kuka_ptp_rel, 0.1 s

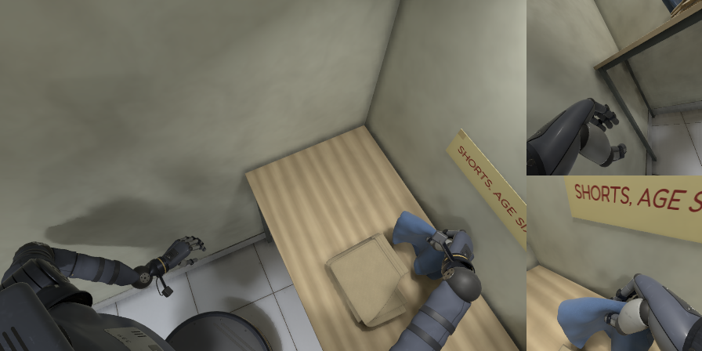R joints 50 32 -21 52 53 -53 23, 748 -367 956, 20 49 -85, 93 -37 0, 3, tips 15 32 125, 22 50 126, 6 50 125, -13 48 122, -28 88 110. L joints -8 49 -61 91 -80 -40 140, 340 243 662, 41 -19 -89, -91 0 -41, 36, tips 15 -21 124, 21 -72 126, 4 -72 125, -13 -73 122, -28 -75 109. Torso joints 753. Base. Camera 287 -238 1916, 32 34 -89, 60 -79 -9

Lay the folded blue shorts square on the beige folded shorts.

R: PTP_REL {A1 -1.04, A2 0.16, A3 0.11, A4 1.03, A5 -0.15, A6 0.29, A7 0.49}
R: GRIP(0.0)
L: GRIP(35.7)
